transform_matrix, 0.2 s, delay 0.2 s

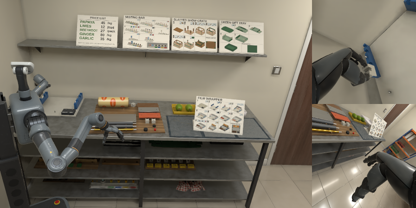R 489 -303 187, 0 0 -100, 100 -1 0, 96, tips 17 -13 122, 29 106 123, 6 107 125, -18 107 121. L 214 697 170, -23 13 -96, -33 -94 -5, 9, tips 17 -29 123, 25 -63 125, 6 -45 64, -14 -42 56. Base. Camera -46 -1597 1131, 50 75 -43, 84 -53 6
right matrix: 0.009 1.000 -0.002 0.489 1.000 -0.009 -0.005 -0.303 -0.005 -0.001 -1.000 0.187; gripper: 0.096; thumb: 0.017 -0.013 0.122; index: 0.029 0.106 0.123; middle: 0.006 0.107 0.125; ring: -0.018 0.107 0.121
left matrix: 0.915 -0.328 -0.233 0.214 -0.305 -0.943 0.130 0.697 -0.263 -0.048 -0.964 0.170; gripper: 0.009; thumb: 0.017 -0.029 0.123; index: 0.025 -0.063 0.125; middle: 0.006 -0.045 0.064; ring: -0.014 -0.042 0.056
base: 0.000 0.000 0.000

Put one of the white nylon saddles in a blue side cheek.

right matrix: 0.009 1.000 -0.002 0.490 1.000 -0.009 -0.005 -0.303 -0.005 -0.002 -1.000 0.187
left matrix: 0.916 -0.329 -0.231 0.220 -0.306 -0.943 0.129 0.714 -0.260 -0.048 -0.964 0.169; gripper: 0.000; thumb: 0.025 -0.061 0.110; index: 0.023 -0.032 0.109; ring: -0.013 -0.042 0.056
